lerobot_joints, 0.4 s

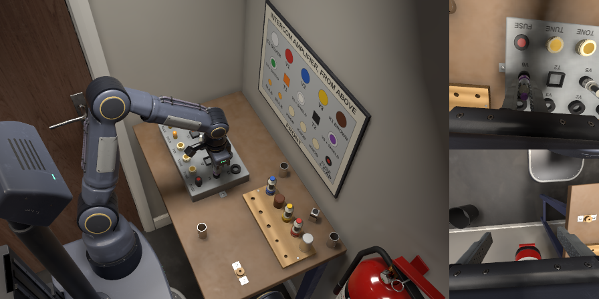R joints -19 -7 -18 107 -22 80 4, 329 -300 222, 1 0 -100, -3 100 0, 110. L joints -7 21 -11 102 -20 57 9, 442 265 96, 0 1 -100, -3 100 1, 17. Torso joints 495. Camera 166 -464 1224, 23 56 -80, 92 -39 0
{"right_j1.pos": -19.5, "right_j2.pos": -7.2, "right_j3.pos": -18.2, "right_j4.pos": 107.4, "right_j5.pos": -22.4, "right_j6.pos": 80.3, "right_j7.pos": 3.7, "right_grip.pos": 100, "left_j1.pos": -6.7, "left_j2.pos": 20.8, "left_j3.pos": -10.7, "left_j4.pos": 102.4, "left_j5.pos": -19.9, "left_j6.pos": 57.3, "left_j7.pos": 9.3, "left_grip.pos": 16, "t1.pos": 494.7}

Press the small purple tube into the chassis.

{"right_j1.pos": -19.5, "right_j2.pos": -7.1, "right_j3.pos": -18.2, "right_j4.pos": 107.3, "right_j5.pos": -22.3, "right_j6.pos": 80.4, "right_j7.pos": 3.7, "right_grip.pos": 100, "left_j1.pos": -6.0, "left_j2.pos": 22.0, "left_j3.pos": -10.8, "left_j4.pos": 103.1, "left_j5.pos": -19.9, "left_j6.pos": 55.3, "left_j7.pos": 9.0, "left_grip.pos": 0, "t1.pos": 494.4}
